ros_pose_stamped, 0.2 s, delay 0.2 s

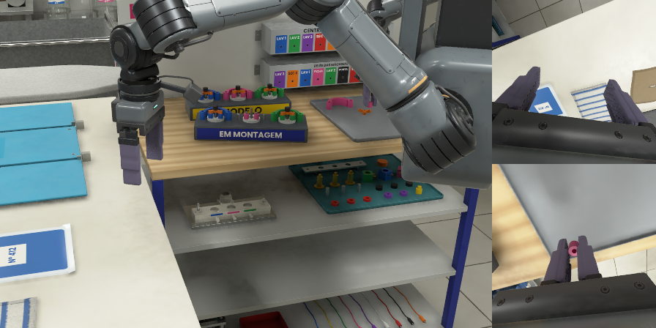R 181 -623 104, -1 0 -100, -93 -36 1, 15. L 529 415 305, 0 0 -100, 0 100 0, 94. Base. Camera 144 1347 770, 20 -89 -42, -97 -22 2
right_pose: {position: {x: 0.1813, y: -0.6225, z: 0.1041}, orientation: {x: 0.826, y: -0.564, z: -0.002, w: 0.003}}
right_gripper: {position: 0.0152}
left_pose: {position: {x: 0.5287, y: 0.4145, z: 0.3055}, orientation: {x: 0.000, y: -1.000, z: -0.001, w: 0.000}}
left_gripper: {position: 0.0940}
base: {forward: 0.0000, left: 0.0000, turn_left: 0.000}

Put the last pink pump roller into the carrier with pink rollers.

right_pose: {position: {x: 0.2768, y: -0.5944, z: 0.1167}, orientation: {x: 0.812, y: -0.584, z: 0.001, w: 0.001}}
right_gripper: {position: 0.0113}
left_pose: {position: {x: 0.5288, y: 0.4144, z: 0.3056}, orientation: {x: 0.000, y: -1.000, z: 0.000, w: 0.000}}
base: {forward: -0.0001, left: 0.0000, turn_left: 0.000}
